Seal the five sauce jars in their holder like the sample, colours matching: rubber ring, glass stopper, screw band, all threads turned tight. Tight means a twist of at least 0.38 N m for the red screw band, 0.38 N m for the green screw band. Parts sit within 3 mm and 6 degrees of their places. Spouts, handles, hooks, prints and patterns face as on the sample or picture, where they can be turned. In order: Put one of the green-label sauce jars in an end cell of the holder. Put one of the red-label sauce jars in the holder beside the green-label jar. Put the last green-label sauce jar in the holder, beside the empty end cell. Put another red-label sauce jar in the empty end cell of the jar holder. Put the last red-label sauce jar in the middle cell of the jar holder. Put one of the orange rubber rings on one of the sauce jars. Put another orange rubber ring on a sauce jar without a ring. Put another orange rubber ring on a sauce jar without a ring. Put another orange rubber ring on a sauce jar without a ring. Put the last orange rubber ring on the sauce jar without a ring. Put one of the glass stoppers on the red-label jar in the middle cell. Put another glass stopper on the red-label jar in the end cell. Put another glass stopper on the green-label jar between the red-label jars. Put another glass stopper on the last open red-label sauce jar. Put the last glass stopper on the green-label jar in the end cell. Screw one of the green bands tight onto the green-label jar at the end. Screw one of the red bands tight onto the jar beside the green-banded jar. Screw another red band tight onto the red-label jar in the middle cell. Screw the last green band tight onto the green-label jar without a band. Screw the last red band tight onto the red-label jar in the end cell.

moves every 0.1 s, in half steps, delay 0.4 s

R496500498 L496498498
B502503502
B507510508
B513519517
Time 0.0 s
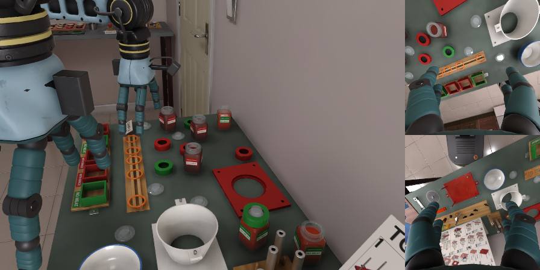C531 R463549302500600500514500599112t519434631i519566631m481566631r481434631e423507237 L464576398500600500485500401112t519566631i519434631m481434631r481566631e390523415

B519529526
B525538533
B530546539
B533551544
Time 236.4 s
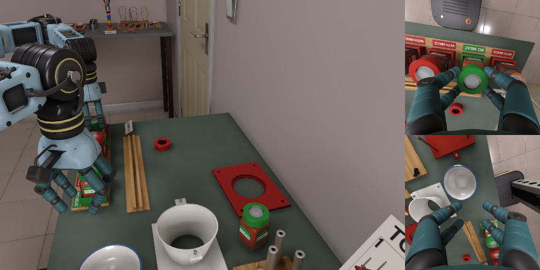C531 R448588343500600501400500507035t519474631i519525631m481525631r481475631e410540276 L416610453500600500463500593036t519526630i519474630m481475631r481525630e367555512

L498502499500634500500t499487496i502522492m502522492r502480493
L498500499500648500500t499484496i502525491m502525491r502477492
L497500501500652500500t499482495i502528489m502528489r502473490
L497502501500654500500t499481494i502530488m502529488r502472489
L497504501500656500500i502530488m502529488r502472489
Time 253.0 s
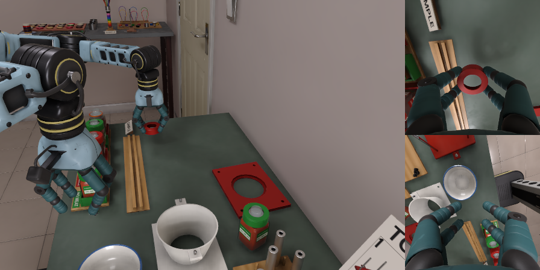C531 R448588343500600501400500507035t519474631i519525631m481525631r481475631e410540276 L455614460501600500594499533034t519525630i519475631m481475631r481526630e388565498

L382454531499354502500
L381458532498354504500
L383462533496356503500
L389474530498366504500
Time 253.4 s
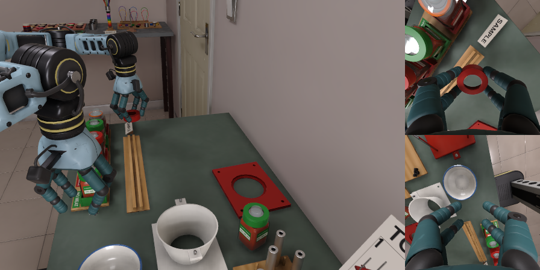C531 R448588343500600501400500507035t519474631i519525631m481525631r481475631e410540276 L438606465501600500545499590034t519525630i519475631m481475631r481526630e375563508

L400486526499384502500
L426504519499420502500
L452514512499454502500
L473516505
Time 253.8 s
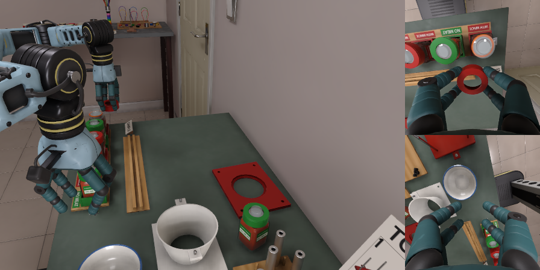C531 R448588343500600501400500507035t519474631i519525631m481525631r481475631e410540276 L421600470501600500471500596034t519525630i519475631m481475631r481526630e359559514

hold
hold
L496502500
hold
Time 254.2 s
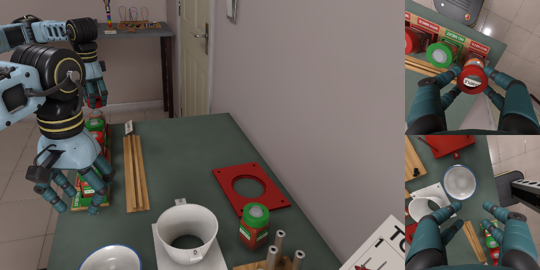C531 R448588343500600501400500507035t519474631i519525631m481525631r481475631e410540276 L411601472501600500440500580034t519525630i519475631m481475631r481526630e349557516

hold
L498508499
L499516497
L497522496
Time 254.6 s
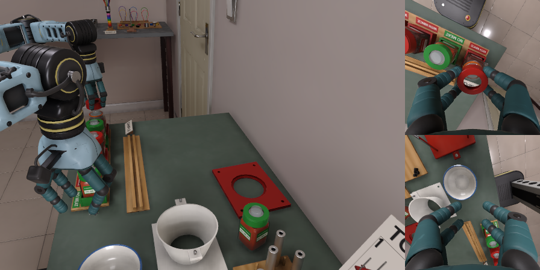C531 R448588343500600500400500507035t519474631i519525631m481525631r481475631e410540276 L411602472500600500439500579034t519525630i519475631m481475631r481526630e348557516

L497522496
L498520499
L498516499
L498512499
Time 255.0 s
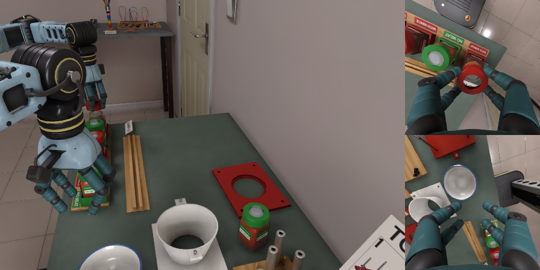C531 R448588343500600501400500507035t519474631i519525631m481525631r481475631e410540276 L411604472500600500439500579034t519525630i519475631m481475631r481526630e348557516

L498510499
L498508499
L498506499
L498506499t499482494i501529487m501530487r501471488
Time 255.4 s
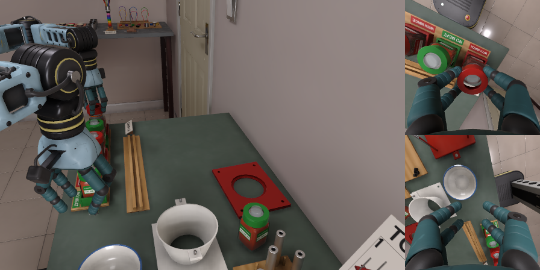C531 R448588343500600500400500507035t519474631i519525631m481525631r481475631e410540276 L411607472500600500439500579034t519525630i519475631m481475631r481526630e348558516

L498506499i501529487m501530487r501471488
L498504499i501529488m501530488r501471488
L497504501i501529488m501529488r501471488
Li501529488m501529488r501471488
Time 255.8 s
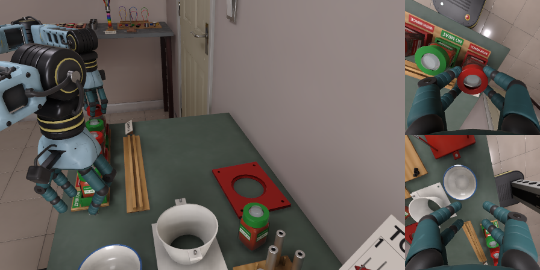C531 R448588343500600501400500507035t519474631i519525631m481525631r481475631e410540276 L411608472500600500439500579034t519525630i519475631m481475631r481526630e348558516

L497504501i501529488m501530488r501471488
L497504501i501529488m501530488r501471488
L498506499i501529488m501530488r501471488
Li501529488m501530487r501471488
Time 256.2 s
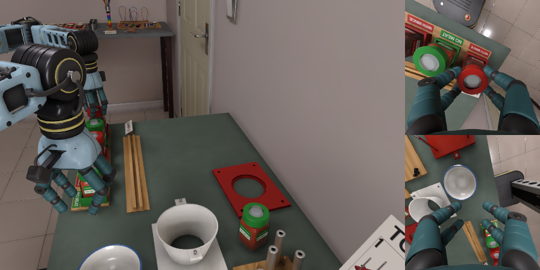C531 R448588343500600501400500507035t519474631i519525631m481525631r481475631e410540276 L411609472500600500439500579034t519525630i519475630m481475631r481526630e348558516

Li501529488m501530487r501471488
Li501529488m501530487r501471488
Li501529488m501530487r501471488
Li501529488m501530487r501471488
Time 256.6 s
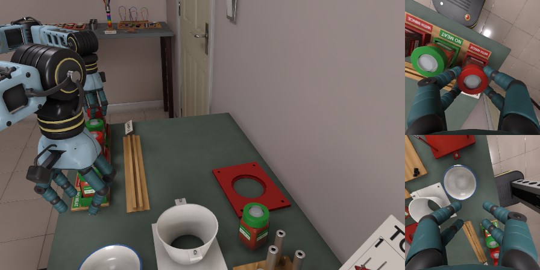C531 R448588343500600500400500507035t519474631i519525631m481525631r481475631e410540276 L411610472500600500439500579034t519525630i519475630m481475631r481526630e347558516

Li502529488m501530487r502471488
Li502529488m502530487r502471488
Li502529488m502530487r502471488
L500500500500516500500i502529488m502530487r502471488
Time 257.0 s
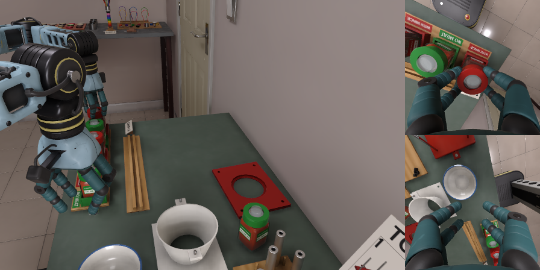C531 R448588343500600500400500507035t519474631i519525631m481525631r481475631e410540276 L410610472500600500439500579034t519525630i519475630m481475631r481526630e347558516

L500500500500558500500i502529488m502530487r502471488
L498502499500602500500i502529488m502530487r502471488
L498504499500634500500i502529488m502530487r502471488
L498504499500648500500i502529488m502530487r502471488
